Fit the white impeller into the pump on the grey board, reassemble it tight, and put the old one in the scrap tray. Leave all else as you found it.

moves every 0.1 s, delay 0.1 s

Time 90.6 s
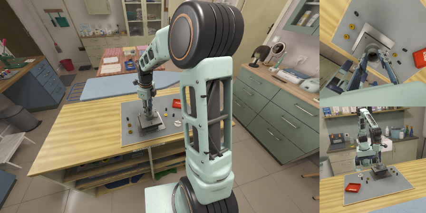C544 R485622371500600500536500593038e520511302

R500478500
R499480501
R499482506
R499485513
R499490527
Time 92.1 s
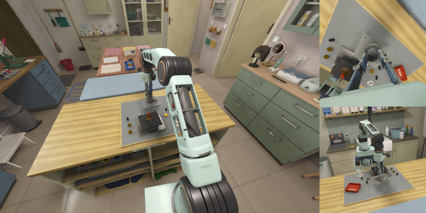C544 R483631416500600499536501593038e513543336

R500526501
R500517500
R500511499
R500507499
R500504500
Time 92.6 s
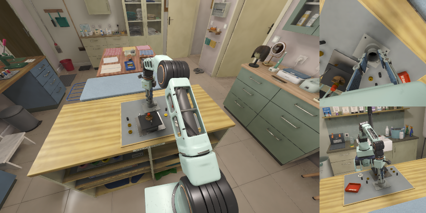C544 R483640416500600500536500593038e513546338

hold
hold
R500501500499500500517
hold
hold
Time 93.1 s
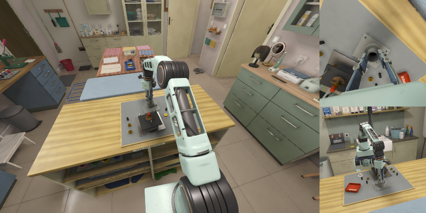C544 R483641417500600500536500593047e512547338

hold
hold
hold
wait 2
R500495500
R500489500
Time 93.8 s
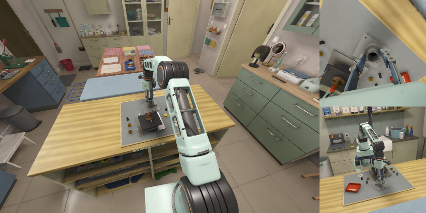C544 R483641417500600499536500593056e513547338

R500480499
R500473496500501500500
R500469486500502500500
R501471473500503500473
R502478461500504500500
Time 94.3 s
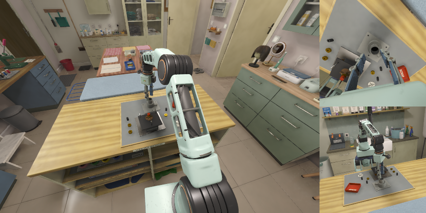C544 R483628412500600500538500592056e513540334

R502486454500505500500
R501492450499505500500
R501496449499504500500
R502500452499504500500
R502502456499504499500
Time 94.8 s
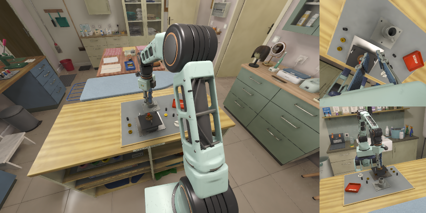C544 R484622387500600501546499589029e517519315

R502503464499503499500
R501505472499502500500
R501506483499502500500
R500506492
R500504498
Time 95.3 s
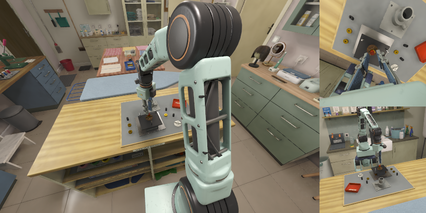C544 R485624372500600501550499586029e519511303

hold
R500500500
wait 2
R500503500
R500506500
R500509500
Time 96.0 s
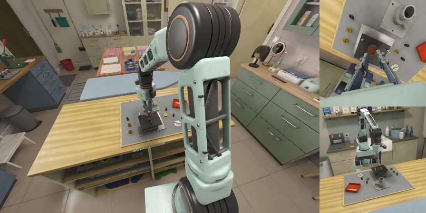C544 R485626371500600500550500586029e519512304

R500510500
R500509500
R500506500
R501503500
hold
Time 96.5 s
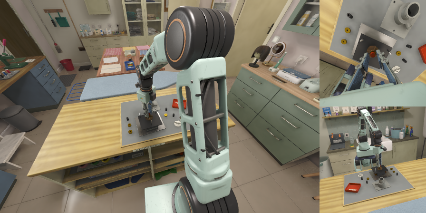C544 R485630371500600500550500586029e518513306

hold
R500500500500500500491
hold
hold
hold
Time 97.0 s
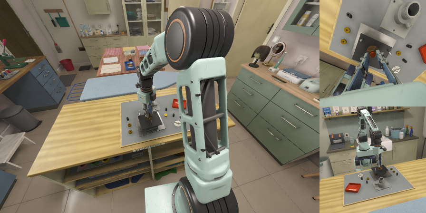C544 R485630371500600500550500586022e518513306

hold
R500501500
R500502500
R500503500
R500503500
hold
